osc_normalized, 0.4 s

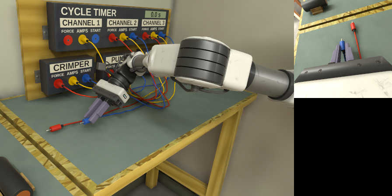R 830 113 36, 28 72 -64, 93 -37 -1, 15. Base. Camera 474 673 378, 29 -88 -38, -93 -35 9

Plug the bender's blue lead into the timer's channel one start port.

[0.034, -0.028, 0.491, -0.014, 0.005, -0.420, 0.99, 0.000, 0.000, 0.000]
